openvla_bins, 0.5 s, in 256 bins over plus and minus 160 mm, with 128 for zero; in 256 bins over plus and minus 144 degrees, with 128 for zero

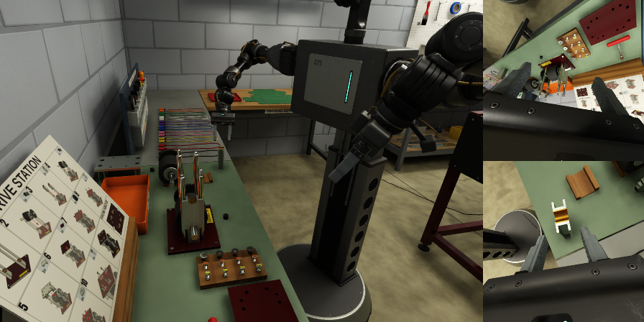R -91 -106 1379, -4 98 -21, -100 -4 -2, 54. L 215 10 623, -44 67 60, -54 34 -77, 100. Camera 1394, 4 -90 -43

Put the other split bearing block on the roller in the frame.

127 163 120 128 128 128 125 128 128 128 128 128 128 231
